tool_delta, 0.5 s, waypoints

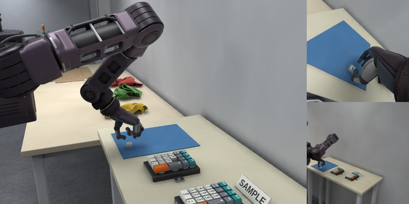R -91 401 931, 0 100 0, 98 0 18, 12, tips 14 22 91, 15 57 92, 5 36 62, -9 34 56, -18 33 50. Base. Camera 428, -1 29 96, 100 4 0

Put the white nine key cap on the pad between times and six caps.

R503498523500500498499t500500499i499500499m500500500l500500500 B500500500
